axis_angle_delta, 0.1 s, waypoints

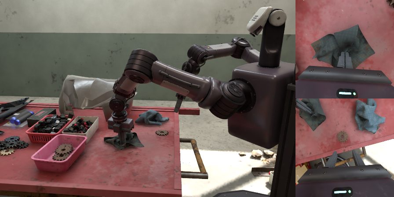R 452 58 142, 22 15 -96, 57 -82 0, 49. L 534 331 16, 9 -15 -98, -88 -47 0, 2. Camera -408 958 587, 73 -61 -30, -64 -77 0

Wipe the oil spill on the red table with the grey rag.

right position: 0.1 0.3 -0.1; rotation: 0.19 -0.26 -0.95 0.6; gripper: 3.0
left position: 0.8 0.0 -0.3; rotation: -0.67 -0.73 0.10 0.1; gripper: 0.0
